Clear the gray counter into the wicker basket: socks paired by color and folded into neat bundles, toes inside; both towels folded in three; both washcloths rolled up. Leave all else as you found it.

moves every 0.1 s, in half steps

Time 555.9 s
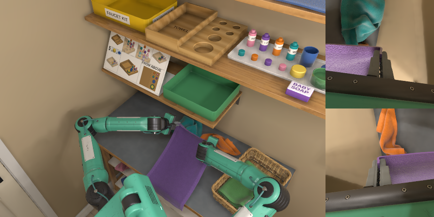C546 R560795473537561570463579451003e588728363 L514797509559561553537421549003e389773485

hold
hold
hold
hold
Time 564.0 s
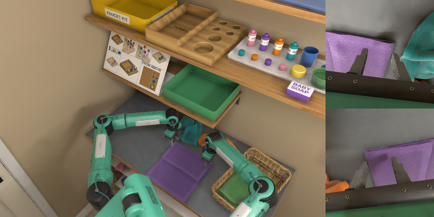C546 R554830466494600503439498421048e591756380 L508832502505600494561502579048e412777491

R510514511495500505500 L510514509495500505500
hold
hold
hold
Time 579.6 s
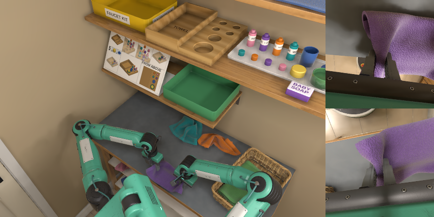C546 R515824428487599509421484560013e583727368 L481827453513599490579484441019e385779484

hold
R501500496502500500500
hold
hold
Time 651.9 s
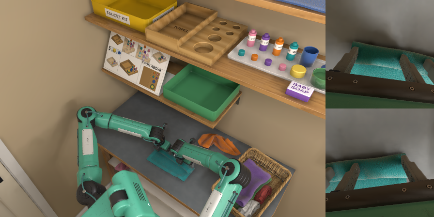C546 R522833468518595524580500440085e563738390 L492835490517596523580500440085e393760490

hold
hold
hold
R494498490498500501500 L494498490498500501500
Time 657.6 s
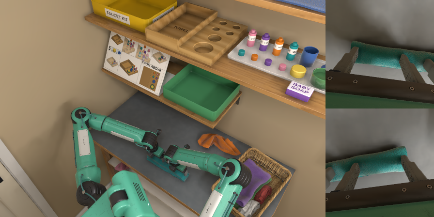C546 R511832454514597518580500440085e562734388 L481834476514597518580500440085e386760488

R491500485 L491500487
R498500493498500501500
L500498498
hold
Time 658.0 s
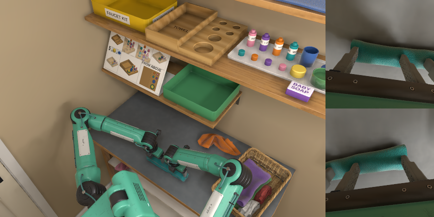C546 R511832453513598517580500440085e563735388 L481834476513598517580500440085e385760488

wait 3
R501500496
hold
R500500498
hold
hold
R493500488497500503500 L495500488495500503500
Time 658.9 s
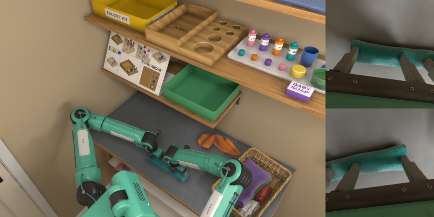C546 R511832453513598517580500440085e563735388 L481834476513598517580500440085e385760488

R486500480492500506500 L486500480492500508500
R485500478490500508500 L485500478492500508500
R487500478492500506500 L487500478492500506500
R491500485495500503500
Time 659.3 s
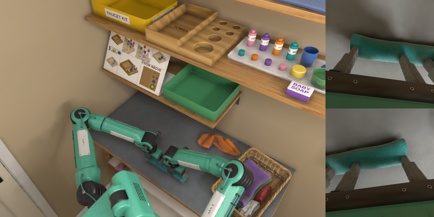C546 R507832449508599510580500440084e565736388 L477834471507599510580500440085e385760488

Re498500501 L498498493
hold
hold
L495492503497494497500
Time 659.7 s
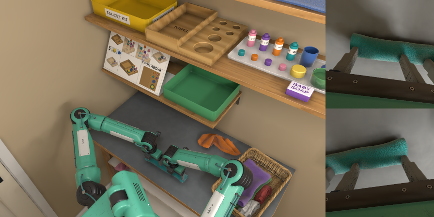C546 R507832449508599510580500440084e564736388 L477834471507599510580500440085e385760488

L490486508495486497500
L486482513493480494500
L488482514491478494500
L491486512491474494500e477502492
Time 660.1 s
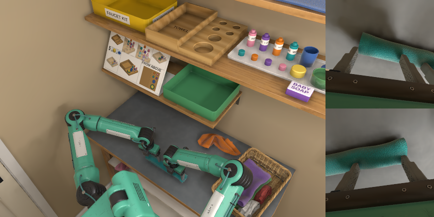C546 R507832449508599510580499440084e564736388 L475831474511599505588493453085e379761486

L494490509491470496500e485498494
L497492505492468498500
L497496503492468498497
L499496504492468498497
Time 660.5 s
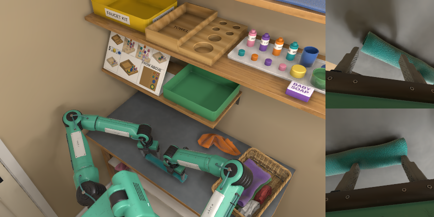C546 R507832449508599510580500440084e564736388 L474830476512599502596489473082e376761485

L499496504492468500500
L500496502494468500500
L498496501494468500500
L498496501492468498500
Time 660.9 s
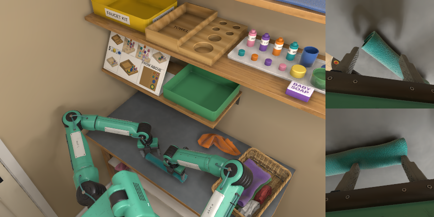C546 R507832449508599510580500440084e564736388 L473829477512599499599488502082e375762485

L500498502492468498500
L500498500494468500500e500498500
L502496500494468500497
L502496499494468499497
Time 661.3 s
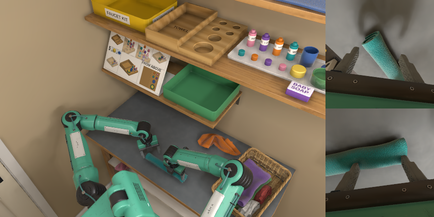C546 R507832449508599510580500440084e564736388 L474829478513599497596488527079e374762485

L500498498492468498500
L500500498492468500500e500498500
L502502499493470502500
L502504499493468504500
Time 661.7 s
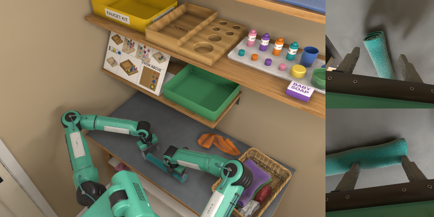C546 R507832449508599510580499440084e564736388 L474830478514599494586491550079e374762485

L500506498493468504500
L500508498493470502500
L501510496493468502500
L501510496493470502500e506496501
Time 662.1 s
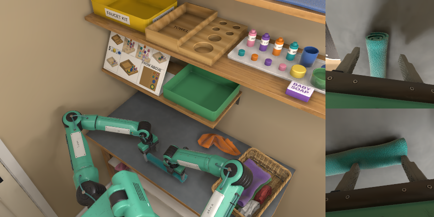C546 R507832449508599510580499440084e564736388 L474832478513599492574496568079e375763485

L503510497495476503500
L503508497495480503500
L501506496496484501500
L500502498498490501500
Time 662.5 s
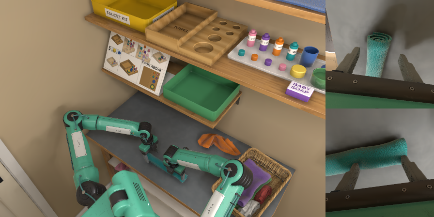C546 R507832449508599510580500440084e564736388 L474834478513599490561500579079e376762485

hold
hold
hold
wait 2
L500510494500498500490
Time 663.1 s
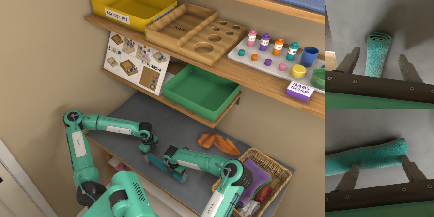C546 R507832449508599510580499440084e564736388 L474834478512599490561501580079e376762486

L496520491500494500481
L494524490500492500500
L494522490500492498500
L498514493
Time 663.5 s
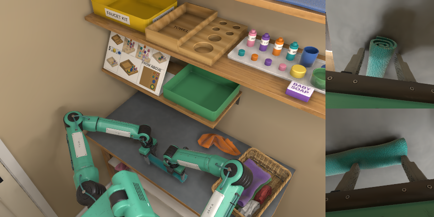C546 R507832449508599510580499440084e564736388 L473839476513599491557500582060e375764486

hold
hold
hold
hold
L499498498502500500490
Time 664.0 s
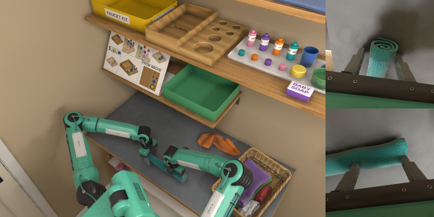C546 R507832449508599510580499440084e564736388 L473840476513599491556500583060e375765486

hold
hold
hold
L501496496500500500490
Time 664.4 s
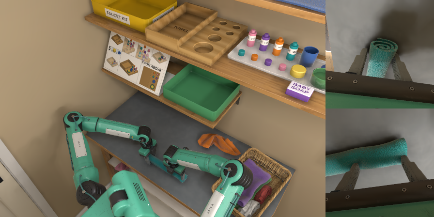C546 R507832449508599510580499440084e564736388 L473840476513599491556500583041e375765486

hold
L500498498
hold
L500498498500500500492
hold
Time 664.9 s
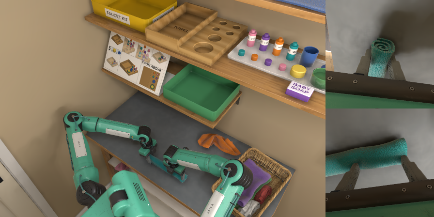C546 R507832449508599510580499440084e564736388 L473840476513599491556500583032e375765486

hold
hold
L500498498500500500492
hold
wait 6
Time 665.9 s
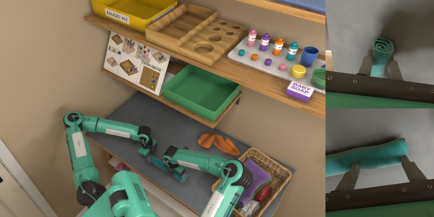C546 R507832449508599510580499440084e564736388 L473840476513599491556500583026e375765486

R505494495501506502500
R511488490502514507500
R514484487504518509500
R516482487504522509500
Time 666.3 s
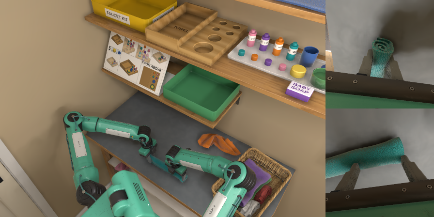C546 R509831448505599511574504433085e567735384 L473840476513599491556500583026e375765486

R515484489504526509500
R511490490504528509497
R510494492502530509500
R509496496498532508500e504496493
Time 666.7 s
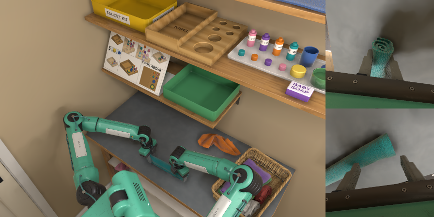C546 R512828446500599513558510419082e571734380 L473840476513599491556500583026e375765486

R509496498498532508500
R507496498499530506500
R507496496500530506500
R507498498500532508500
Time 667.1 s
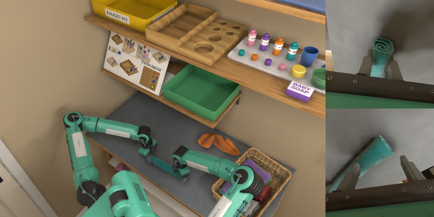C546 R513828446498599512536512408082e572732378 L473840476513599491556500583026e375765486

R506498500498532508500
R506498500499532506500
R506496500500532506500e499494496
R506496500500530508500
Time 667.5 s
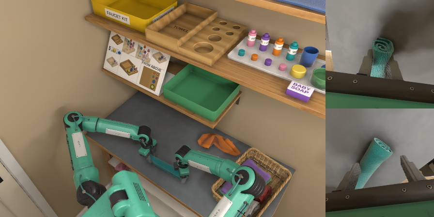C546 R515828446495599512512513402082e572731377 L473840476513599491556500583026e375765486

R504498501498530508500
R504500501499532506497
R502500500499532506500
R500500500498530508500e494494500
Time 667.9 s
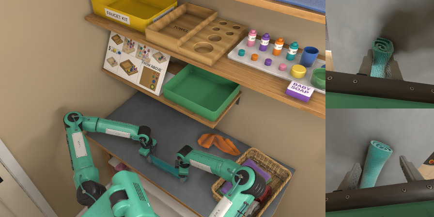C546 R515828447493599512488511401079e572731376 L473840476513599491556500583026e375765486

R500502500496530507500
R502506500495532505497
R500510500494532507500
R498514500494530507500
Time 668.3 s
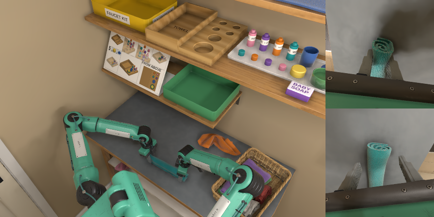C546 R515829448491599511467507406076e571730377 L473840476513599491556500583026e375765486

R498514500494528507500
R498512500497524505500
R498510500497520503500
R498506500497516503500
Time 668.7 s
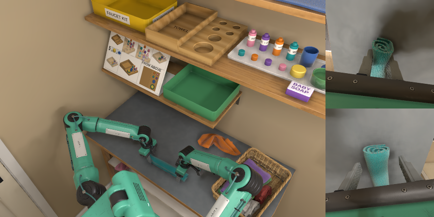C546 R515832448488599509447501415076e570731379 L473840476513599491556500583026e375765486

hold
R500500498
hold
hold
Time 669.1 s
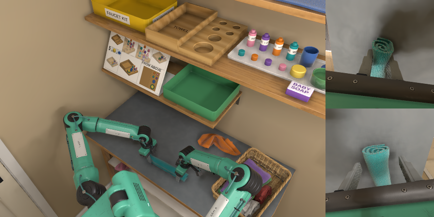C546 R515833448487599509444500417076e570731379 L473840476513599491556500583026e375765486

R500510498500500500492
R502520499500500500486
R502522500
R502520500
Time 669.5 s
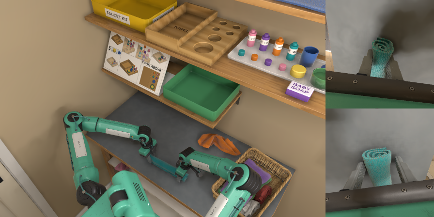C546 R515837449487599508444500417062e570733381 L473840476513599491556500583026e375765486

R500512498
hold
hold
R500498498
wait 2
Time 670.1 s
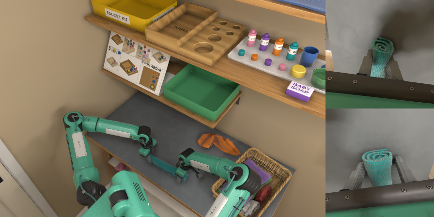C546 R515838449487599509444500417062e570734382 L473840476513599491556500583026e375765486

R500498498500500500490
hold
hold
hold
R500498498502500500490
